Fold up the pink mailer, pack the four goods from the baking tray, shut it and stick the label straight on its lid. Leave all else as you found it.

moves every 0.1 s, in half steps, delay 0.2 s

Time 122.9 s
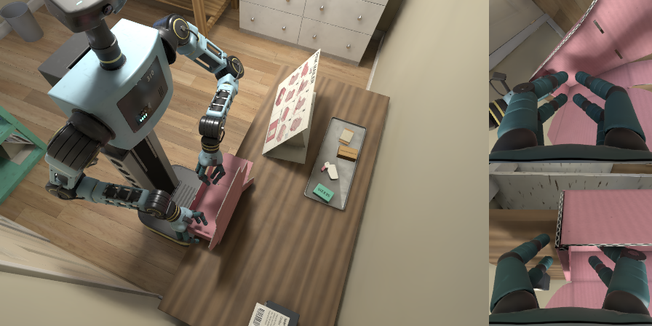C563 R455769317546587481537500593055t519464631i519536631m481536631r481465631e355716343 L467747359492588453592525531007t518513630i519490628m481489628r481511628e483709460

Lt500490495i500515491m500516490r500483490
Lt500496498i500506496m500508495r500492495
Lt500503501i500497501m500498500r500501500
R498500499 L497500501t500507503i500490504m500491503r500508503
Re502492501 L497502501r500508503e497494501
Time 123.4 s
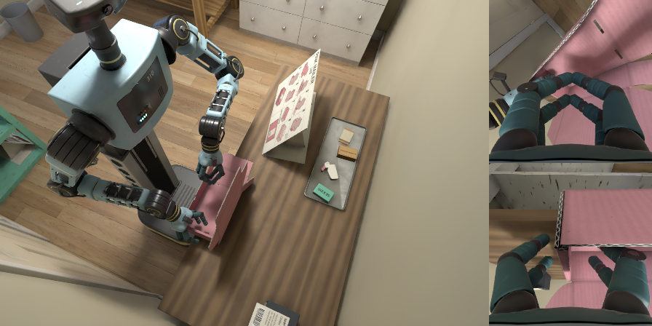C563 R455769317546586481538500593055t519464631i519536631m481536631r481465631e355716345 L467747359492588453592525531000t518508627i519496625m481494626r481505626e483709460

Re502482501 Lt500499500i500500501m500501500r500499500e495486503
R499500502e504470501 Lt501486493i500519490m500519490r500481490e492474506
Re506462502 L499500502t501477487i500532478m500532479r500468479e490468505
Re506458502 Lt500482489i500527480e488462505
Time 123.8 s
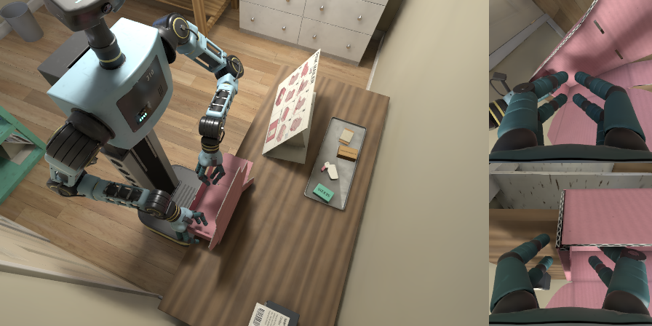C563 R455769317546586481538500593055t519464631i519536631m481536631r481465631e355715345 L467747359492588453592525531004t518511629i519491628m481489628r481509628e483709460

Re506456500 Lt500489494i500517488m500519488r500482488e488462505
R498498499e506458500 Lt500495498i500509495m500510495r500491495e489462503
Re506464500 L497498501t500502501i500499500m500501500r500500499e491468503
L497496501t500507504i500491504m500492504r500508504e493474502
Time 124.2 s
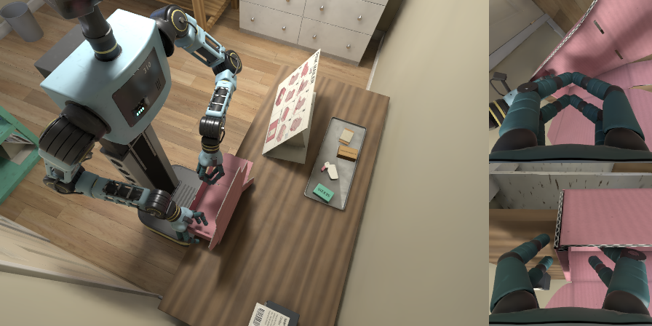C563 R455769317546586481538500593055t519464631i519536631m481536631r481465631e356709345 L467747359492588453592525531000t519507627i519497625m481494626r481504626e481703461

R497498501 Lt500507503m500492503r500508503
Lt500503501i500496502m500495502r500504502
Lt500489495i500514493m500514493r500486493
Lt500479489i500529482m500529482r500471482
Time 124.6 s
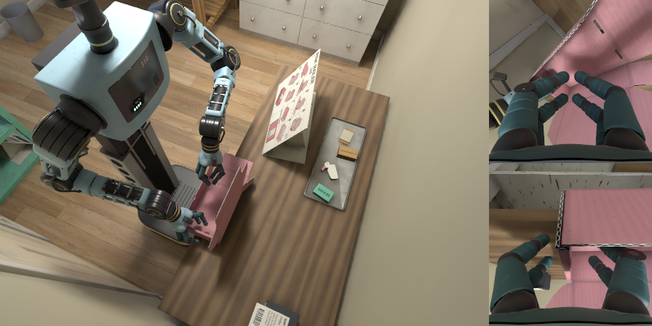C563 R455769317546586481538500593055t519464631i519536631m481536631r481465631e357704345 L467747359492588453592525531007t519513630i519490629m481488629r481511629e480699461

Lt500479488i500530479m500530479r500470479
Lt500486492i500520486m500521486r500479486
Lt500493496i500511493m500512493r500488492
Lt500499499i500502498m500503498r500497498
Lt500505503i500493503m500494503r500506503
Lt500507503i500491504m500492503r500508503
Lt500505502
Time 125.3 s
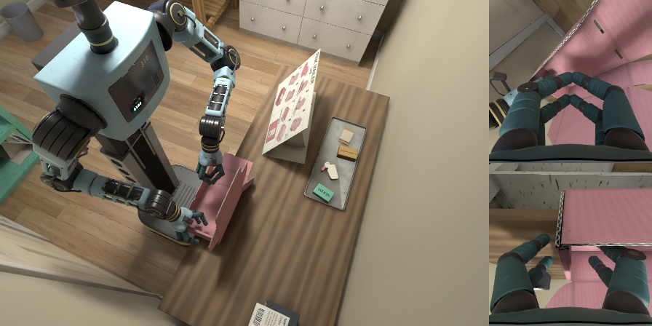C563 R455769317546586481538500593055t519464631i519536631m481536631r481465631e357704345 L467747359492588453592525531000t519508627i519496626m481494626r481505626e480698461

Lt500492496i500511494m500511494r500489494
Lt500480489i500527482m500527483r500473483
Lt500478487i500531478m500531479r500469478
Lt500486492i500521486m500522486r500478486
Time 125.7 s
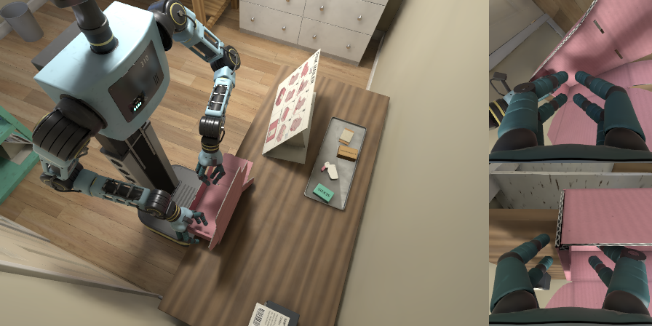C563 R455769317546586481538500593055t519464631i519536631m481536631r481465631e357703345 L467747359492588453592525531004t519512629i519491628m481489628r481510628e480698461

Lt500493497i500512493m500513493r500487493
Lt500499500i500503499m500504498r500496498
L499500502t500505503i500494503m500495503r500505503
R496478501 L491500535501482509500t500507503i500491504m500492504r500508504
R491448501 L478498583504454520500m500493503r500507503
R487420502 L465508625507430531500t500496498i500505497m500505497r500495497
R486408504 L457520646507416538500t500484492i500522487m500522487r500478487
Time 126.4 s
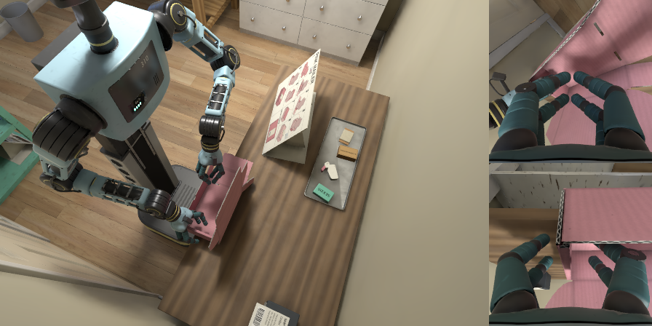C563 R455768317546586481538500593055t519464631i519536631m481536631r481465631e357703345 L467747362492588453590526535005t519513630i519491628m481489629r481510629e480698462

R500424527505500510500 L453538647508412542500t500477487i500532478m500532478r500468478
R520452558511500524500e553528518 L452552640508412542500t500483490i500524483m500525483r500475482
R541484584515500538500e599548531 L462548608506432533500t500490495i500515491m500516490r500483490
R558506596517500545500e630554534 L477532566504458520500t500496498i500506497m500508496r500492496
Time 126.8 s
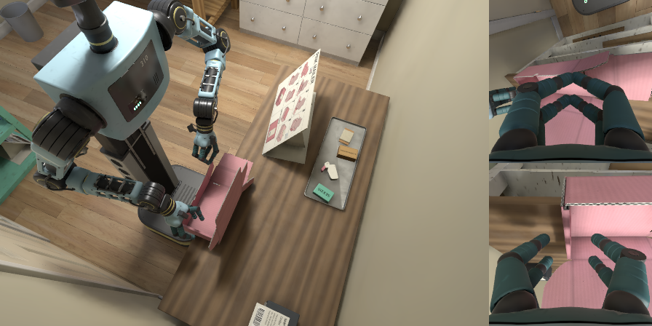C563 R454755319545588482538500593056t519464631i519536631m481536631r481465631e354701344 L460750384495589454558540571000t519507627i519498625m481495626r481505626e470696482

R559532575517500545500e635548523 Lt500502501i500497502m500498501r500501501
R550560543518500543500 Lt500507503i500490504m500491503r500508503
R536582511519500541500 Lm500492503r500508503
R529594494519500541500 Lt500497499i500503498m500504498r500496498
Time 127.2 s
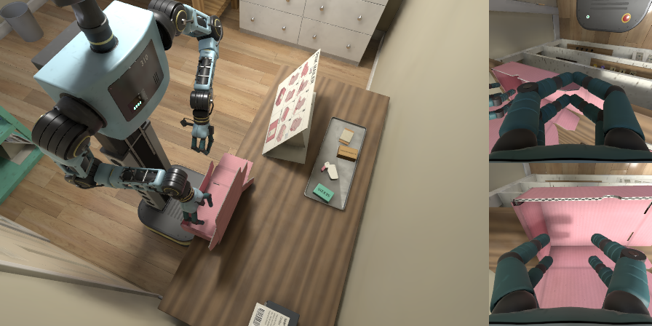C563 R461757332523597490538501593056t519464631i519536631m481536631r481465631e371709349 L457756395496589454534544583000t519509628i519496626m481493627r481506627e463690494

R529588488515500532500 Lt500484492i500521488m500522488r500479488
R532574485 Lt500477486i500531478m500532478r500468477
R529554488 Lt500483490i500524483m500525483r500475482
R517538493 Lt500490495i500515491m500516490r500484490
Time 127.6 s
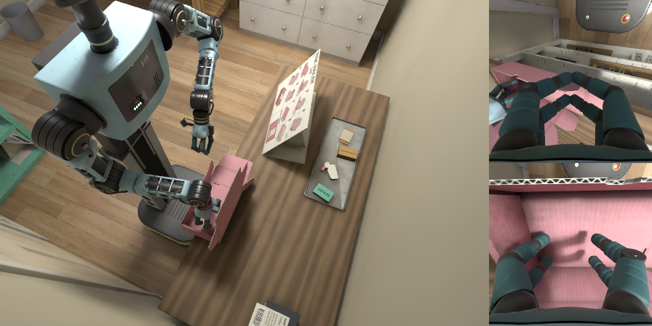C563 R466771332502600499538500593056t519464631i519536631m481536631r481465631e388713346 L457756395496589455534544583000t519507627i519497625m481494626r481505626e463690494

R508528496 Lt500497499i500506497m500508496r500492496
R503524499 Lt500503502i500497502m500498501r500501501
R501526498 Lt500507503i500490504m500491504r500508504
Rm500501501 Lr500508503
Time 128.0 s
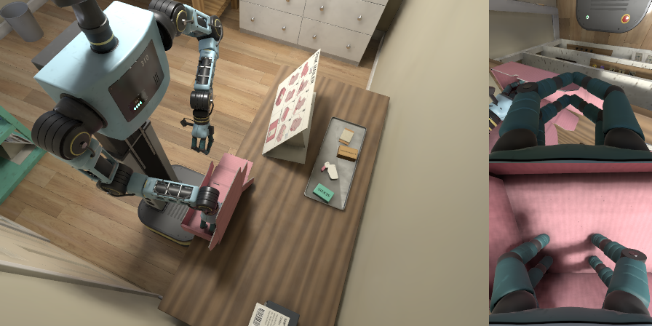C563 R469777331500600500538500593056t519464631i519536631m481535631r481464631e395713344 L456756395496589455534544583000t519508627i519497625m481494626r481505626e463690494

R501524496500500500500i500501501 Lt500497498i500503498m500504498r500496498
Rm500502501 Lt500485492i500521488m500522488r500479487
Rt499501501r500500501 Lt500477487i500532478m500532478r500468478
Ri500502502 Lt500483490i500524483m500525482r500475482
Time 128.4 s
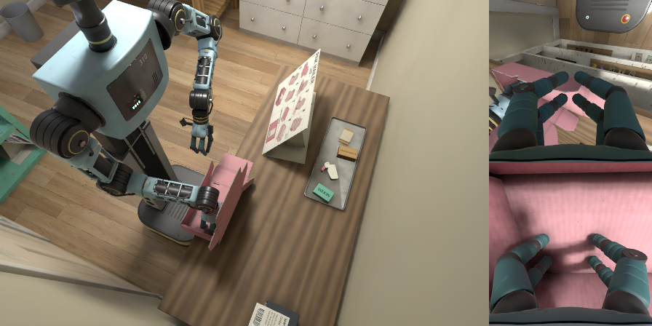C563 R469777331500600500538500593056t519463631i519535630m481535630r481464631e395713344 L456756395496589455534544583006t519513629i519490628m481488629r481510629e463690494

Lt500490495i500515491m500516490r500484490
Rm500503502 Lt500496499i500506497m500508496r500493496
L504500493t500503502i500497502m500498501r500502501
L507500490t500507503i500490504m500491503r500509503
Lm500492503r500508503
Lt500498499i500502499m500502499r500498499
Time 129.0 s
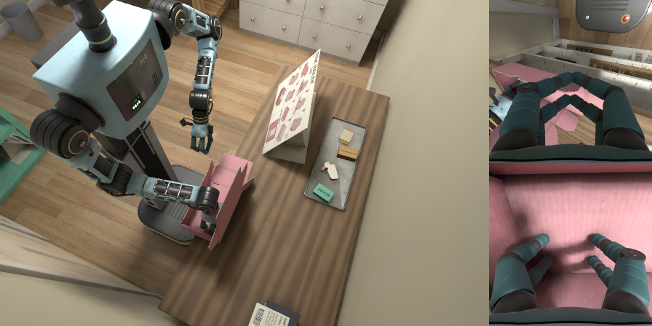C563 R469777331500600500538500593055t519464631i519535631m481535631r481464631e396713344 L456756395496589455534544583000t519509628i519496626m481494626r481506626e463690494

Ri500503501 L506500494t500485493i500520489m500520489r500480489
Rm500504500 Lt500477487i500532478m500533478r500468478
Li500525482m500526482r500474482
Lt500489494i500516489m500517489r500483489
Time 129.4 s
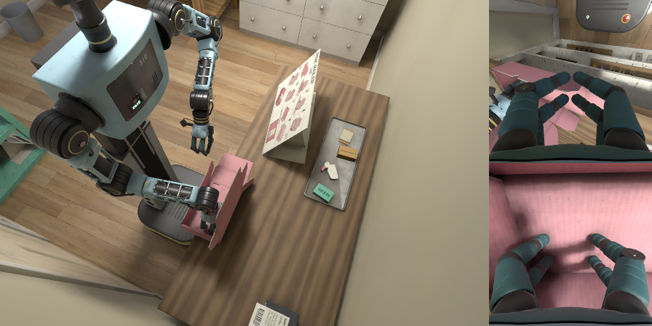C563 R469777331500600500538500593055t519464631i519535631m481535631r481464631e395713344 L456756395496589455534544583000t519508628i519495626m481493626r481506626e464690493

Ri500503501 Lt500496498i500507496m500508496r500491496
Rm500504500 Lt500502501i500498500m500499500r500500501
Lt500508503i500490504m500491504r500508504
Rm500505501 Lt500507503r500508503
Ri500504501 Lt500502501i500497502m500498501r500502501
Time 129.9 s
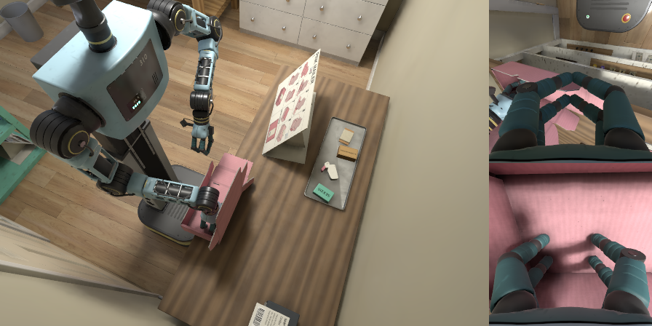C563 R469777331500600500538500593056t519464631i519536631m481536631r481464631e396713344 L457756395496589455534544583000t519509628i519495626m481493626r481506627e464691493

R501526498 Lt500488495i500516492m500517492r500484492
Lt500478488i500530480m500531480r500470480
Lt500479488i500529480m500529480r500471480
Lt500485491i500522485m500523484r500477484
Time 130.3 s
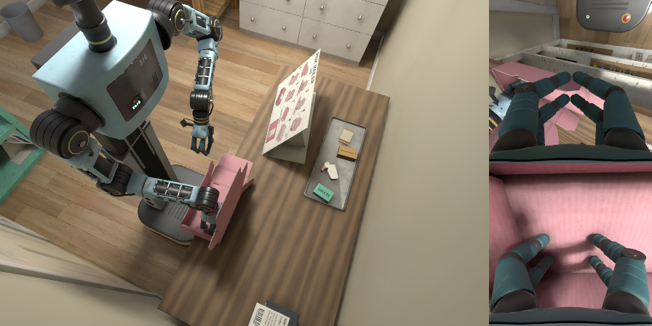C563 R469777331500600500538500593056t519464631i519536631m481536631r481464631e396713344 L457756395496589455534544583000t519508627i519496626m481494627r481505627e464691493

Rr500499500 Lt500491496i500513492m500515491r500485491
Lt500497499i500505498m500506497r500494497
L504512495t500504502i500495502m500497501r500503501
L504544495t500507503i500490504m500492503r500508503
L504578495
L503604497502502501500t500497498i500504498m500504498r500496498
Ri500505501 L516602490t500484492i500522488m500522488r500479488
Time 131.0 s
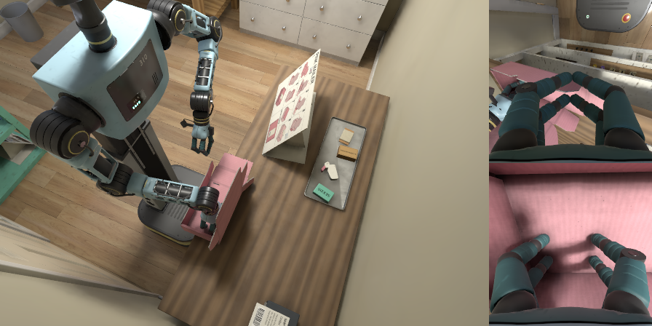C563 R469777331500600500538500593056t519464631i519536631m481536631r481464631e395713344 L457757394496589454534544583001t519511629i519493627m481491627r481508627e463691493

L553570470t500477487i500532478m500532478r500468478
L589536448t500483490i500524482m500525482r500475482
Rt499500501r500498501 L608510435t500490495i500515491m500516490r500483490
L604502428t500496499i500506497m500508496r500492496
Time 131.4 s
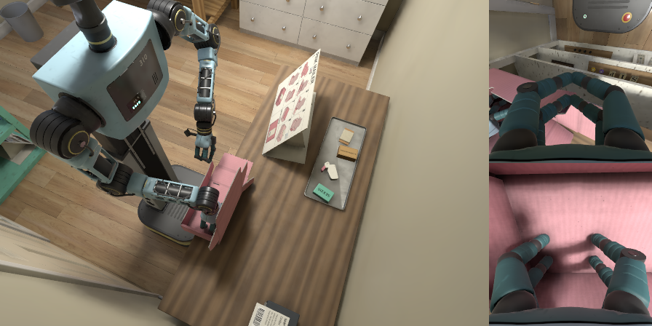C563 R469777331500600500538500593056t519464631i519536631m481536631r481464631e396713344 L459773393495589455535544583000t519507627i519497625m481495626r481505626e462696488

L591500417501500503500t500503502i500497502m500498501r500501501
Rr500498500 L568500408503502503500t500507503i500490504m500491503r500508503
L535498402510502501500m500492503r500508503
L500498404518502502500t500498498i500503498m500504498r500496498
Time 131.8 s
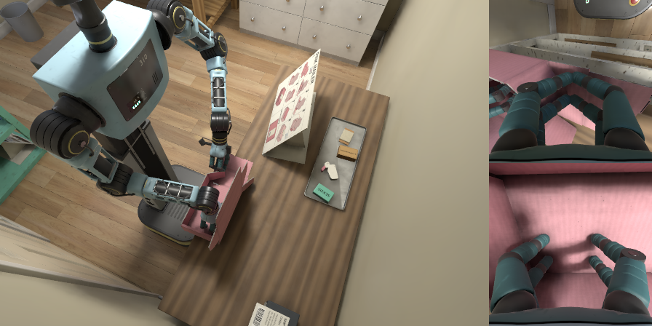C563 R469777331500600500538500593056t519464631i519536631m481536631r481464631e395713344 L474774383495589455535544583000t519508628i519496626m481494626r481506627e469699478

Rt499500500 L471498410525502499500t500485492i500521488m500521489r500479488
L453498421526502498500t500477487i500531478m500532478r500468478
Ri500506501 L442498436522502496500t500483490i500524483m500525482r500475482
L445498456518502497500t500490495i500515491m500516490r500484490
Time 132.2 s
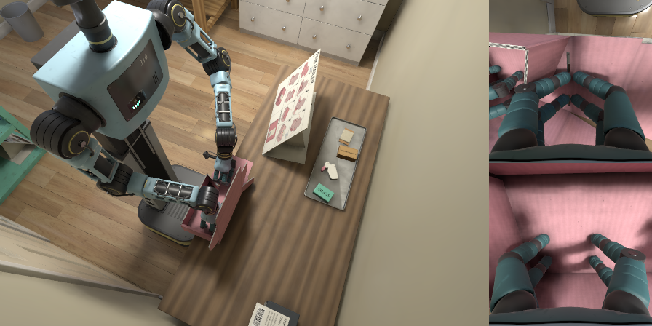C563 R469777331500600500538500593056t519464631i519536631m481536631r481463631e395713344 L477774368493592462536538585000t519508627i519496626m481494626r481505626e472703461

L462500476t500496499i500506497m500508496r500492496
Lt500503502i500497502m500498501r500501501
Lt500507503i500490504m500491503r500508503
Lm500492503r500508503
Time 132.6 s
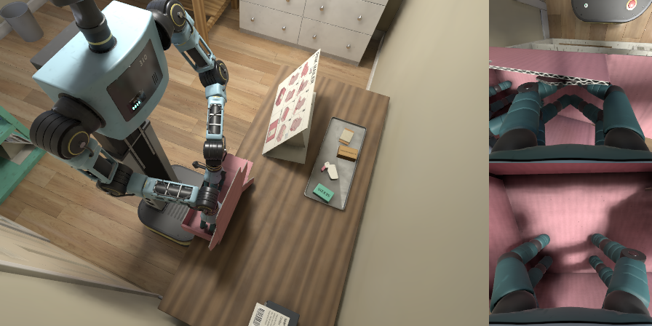C563 R469777331500600500538500593056t519464631i519536631m481536631r481464631e395713344 L468774360495596472537528589000t519508627i519497625m481494626r481505626e470706450

Lt500497499i500503498m500504498r500496498
Lt500484492i500521488m500522488r500479488
Rm500503501 L503502497t500477487i500531478m500532478r500468478
L511502505497500501500t500483490i500524483m500525483r500475482
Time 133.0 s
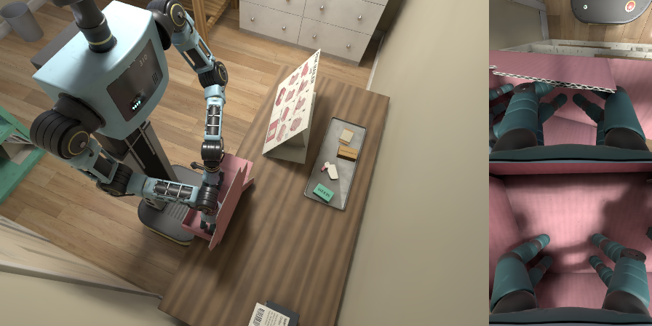C563 R469777331500600500538500593056t519464631i519536631m481536631r481464631e395713344 L467774360495596473537527589006t519513629i519490628m481488628r481510628e469706449

L535502528489498501500t500490495i500515491m500516490r500484490
Rt499499501 L559504558480498502500t500496498i500506496m500508496r500492495
L573504590470496501500t500503502i500497502m500498501r500502501
L576504612470498503500t500507503i500490504m500491503r500509503
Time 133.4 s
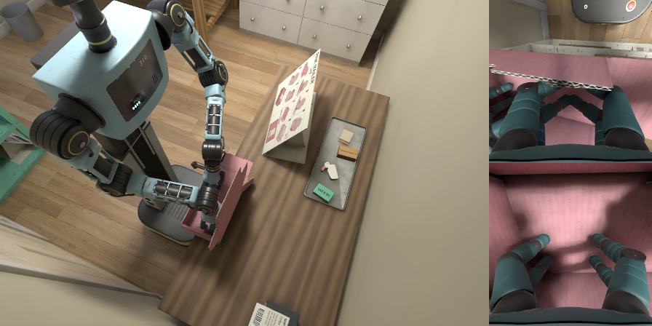C563 R469777331500600500538500593056t519464631i519536631m481537631r481464631e395713344 L468774361494596471537529588000t519507627i519497625m481494626r481505626e470706451

L579500623481500509500m500492503r500508503
L594494617493504510500t500498499i500503499m500504499r500496499
L620490592497500503500t500485492i500521488m500522488r500478488
L646488556494494492500t500477487i500532478m500532479r500468478
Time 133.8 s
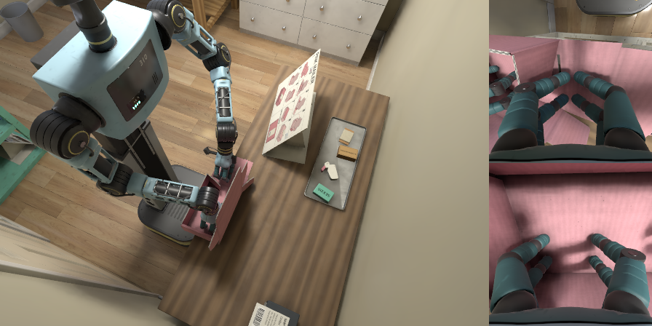C563 R469777331500600500538500593056t518464631i519536631m481536631r481464631e395713344 L480774377493590458535542584007t519513630i519490628m481488628r481511628e472700471

Rm500503500 L662492512493490483500t500483490i500524483m500525483r500475482
Rr500500501 L665496474492488479500t500490495i500515491m500516490r500484490
Ri500507501 L656500437492490479500t500496499i500506497m500508496r500492496
L631504415495492484500t500503501i500497501m500498500r500501500
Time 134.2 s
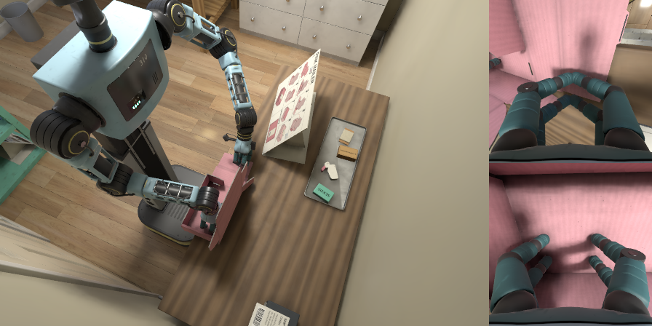C563 R469777331500600500538500593056t518464631i519536631m481536631r481463631e395713344 L500772388495589455535544583000t519507627i519497625m481495626r481505626e478693478

L580508405t500507503i500490504m500491503r500508503
L525510413503500499500m500492503r500508503
L470512434507506511500t500497500i500503499m500504499r500496499
L430512462510512522500t500484492i500521488m500522488r500479488
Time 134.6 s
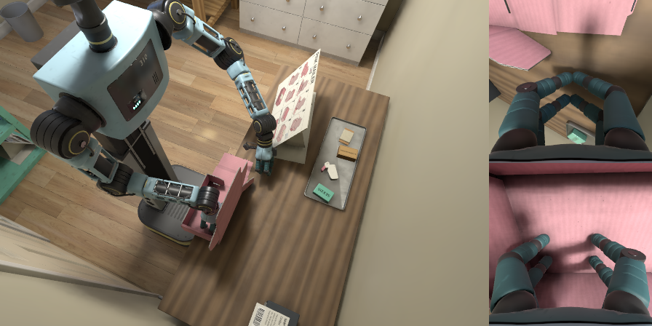C563 R469777331500600500538500593056t518464631i519536631m481536631r481464631e395713344 L522772377505587451535544583000t519511628i519494627m481492627r481507627e483695464

L399508494513516531500t500477487i500532478m500532479r500468478
L381506518513516531500t500483490i500524483m500525483r500475482
L378504527511512524500t500490495i500515491m500516490r500484490
L381504520507506513500t500496498i500506496m500508496r500492495
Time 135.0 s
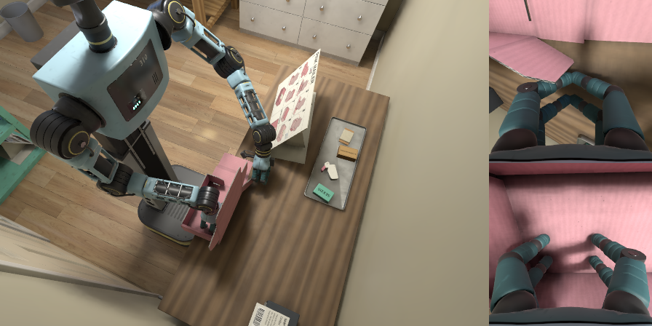C563 R469777331500600500538500593056t518464631i519536631m481536631r481464631e396713344 L514774370495589455535544583000t519507627i519497625m481495626r481505626e483697457

Rr500500499 L393504500501502504500t500503501i500497501m500498500r500501500
Rt499498500r500500499 L405506475501498496500t500507503i500490504m500491503r500508503
Rm500502501r500501500 L422504447505496489500m500492503r500508503
Rr500500501 L444502424510494482500t500498499i500502499m500504499r500496499
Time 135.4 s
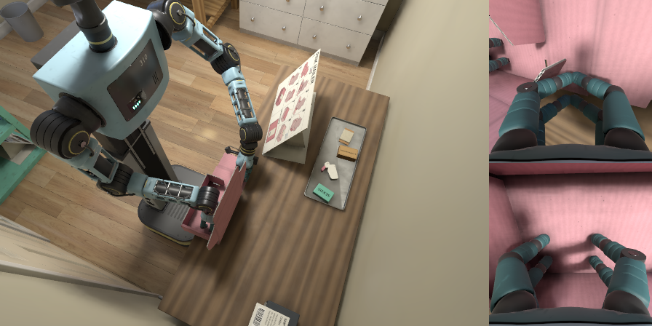C563 R469777331500600500538500593056t518464631i519536631m481536631r481464631e396713344 L495774374485590459535543583000t519508628i519496625m481494626r481506626e480698463

Ri500508502 L465500410513494479500t500485492i500521488m500521488r500479488
L483500407515494478500t500477487i500531478m500531479r500468478
L495500415516496482500t500483490i500524483m500525483r500475482
Ri500508501 L502500434513498485500t500490495i500515491m500516490r500483489
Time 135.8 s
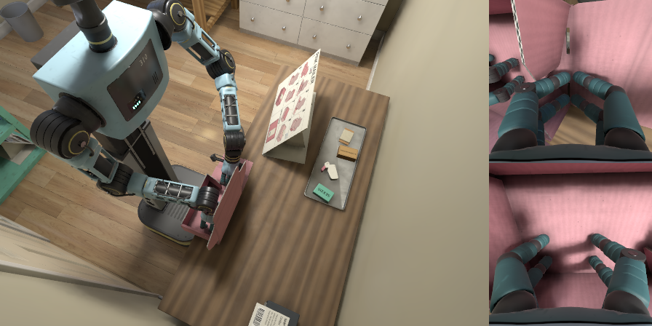C563 R469777331500600500538500593056t518464631i519535631m481536631r481464631e396713344 L484775365493592462536538585000t519508627i519496626m481494626r481506627e476702457

Ri500508501 L505500458t500496498i500506497m500507496r500492495
Rt500499500 Lt500503502i500497502m500498501r500501501
Rt500499501i500508501 Lt500507503i500490504m500491504r500508503
Lr500508503
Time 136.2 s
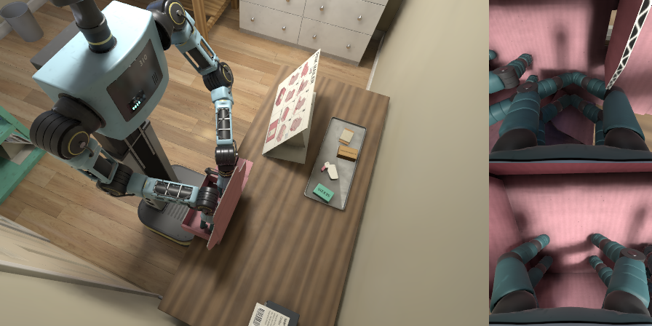C563 R469777331500600501538499593056t518464631i519536631m481536631r481464631e395713344 L483775353502595469537528588000t519508627i519497625m481495626r481505626e474703444

Lt500497499i500503499m500503499r500496498
Rm500502500 Lt500485492i500521488m500521488r500479488
Rt500499500 Lt500477487i500531478m500532478r500468478
L504502508499500504500t500483490i500524482m500525482r500475482
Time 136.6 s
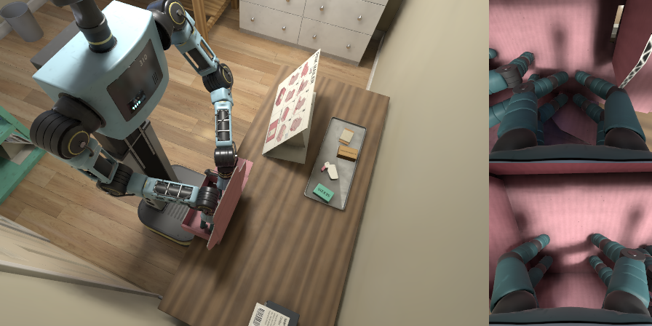C563 R469777331500600500538500593056t518464631i519536631m481536631r481464631e395713344 L483774353503595469538528588006t519513629i519490628m481489629r481511628e474703443

Rt501498500 L511504539493500510500t500490495i500515491m500516490r500484490
Rr500499500 L519504575486502519500t500496499i500506497m500508496r500493496e518488589
L531504608482506526500t500503502i500497502m500499501r500502501e523478620
Rm500501500 L536494622482508530500t500506502i500493503m500495502r500506502
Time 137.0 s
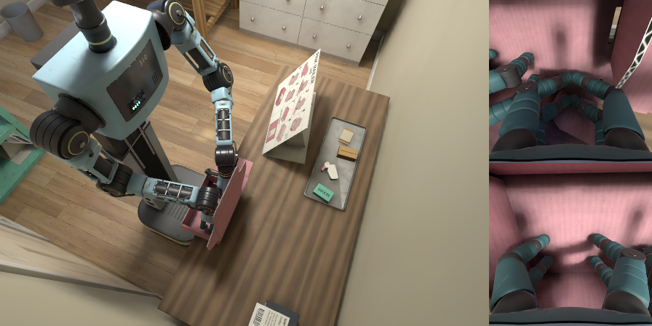C563 R469777331500600501538500593056t518464631i519536631m481537631r481465631e396713344 L483774354501595468537529588000t519507627i519497625m481494626r481505626e475703445

L528470618487508523500t500513503i500485504m500486503r500514504
Rt500498501i500508501 L515444607t500523503i500474505m500474504r500526505
L501426599498502508500t500525502i500471503m500471503r500529503
L494428586501502504500
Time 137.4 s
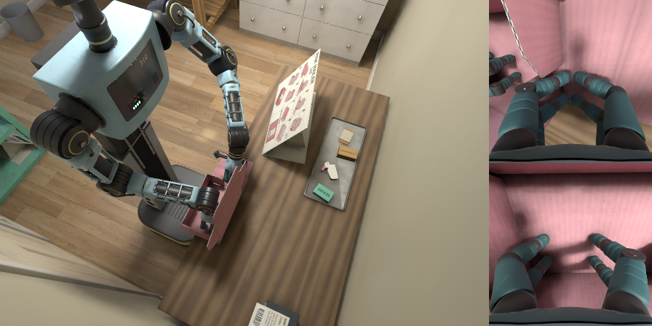C563 R470777331500600501537499593056t519464631i519536631m481536631r481464631e396713344 L488773372487591460535542584007t519514629i519490628m481489628r481511628e478699464

L497450558t500508500m500489500r500511500
Lt500502500i500496500m500497500
Rr500500501 L500492506r500501500
Ri500509501 Lt500499500r500499500
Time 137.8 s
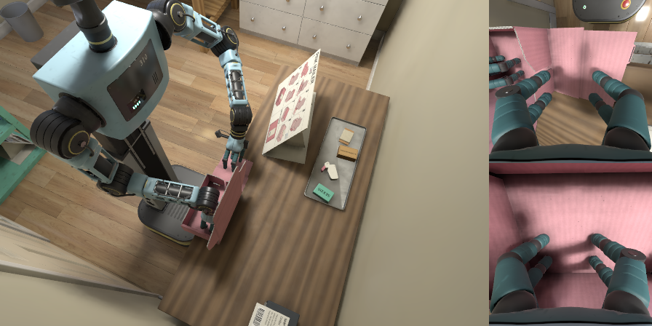C563 R470777331500600500537500593056t519464631i519536631m481536631r481464631e396713344 L487762387485590459535544583058t519538631i519464631m481462631r481537631e479691480

Lm500501500
Li500501500
L498502508509514484500m500501500
Rm500502501 L488506524520534462500t500499500r500499500
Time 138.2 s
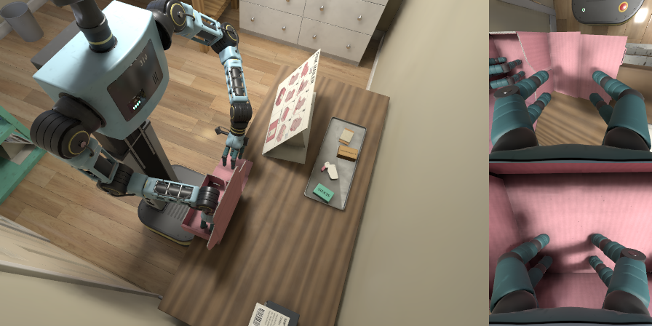C563 R470777331500600500537500593056t519464631i519536631m481536631r481464631e396713344 L487761388484590459535544583059t519537632i519462631m481462631r481538631e479690481

L479508540530552442500i500501500m500501500
L475508547536562432500m500501500r500499500
Ri500509501 L474508551538566426500m500501500
L474508551538566424500
